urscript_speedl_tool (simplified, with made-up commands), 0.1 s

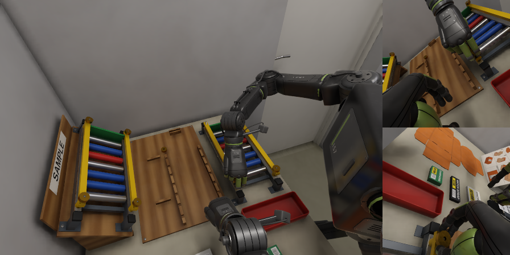R 124 685 423, -1 100 3, 3 3 -100, 19, tips 15 31 124, 24 65 125, 5 64 125, -10 43 56, -22 42 51. L 58 632 251, 0 100 1, 30 1 -95, 35, tips 15 -22 124, 24 -72 125, 6 -72 125, -10 -40 66, -21 -39 59. Base. Camera 782, -5 70 72, 100 6 0

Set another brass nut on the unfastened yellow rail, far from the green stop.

right: speedl(in_tool([0.011, -0.001, -0.008, 0.04, 0.07, 1.77]), a=5)
right: rq_move(244)
right: set_thumb([0.000, 0.000, 0.000])
right: set_index([0.000, 0.000, 0.000])
right: set_middle([0.000, 0.000, 0.000])
right: set_ring([0.000, 0.000, 0.000])
right: set_little([0.000, 0.000, 0.000])
left: speedl(in_tool([0.000, 0.000, 0.000, 0.00, 0.00, 0.00]), a=5)
left: rq_move(163)
left: set_thumb([0.000, 0.000, 0.000])
left: set_index([0.000, 0.000, 0.000])
left: set_middle([0.000, 0.000, 0.000])
left: set_ring([0.000, 0.000, 0.000])
left: set_little([0.000, 0.000, 0.000])
set_base([0.000, 0.000, 0.00])
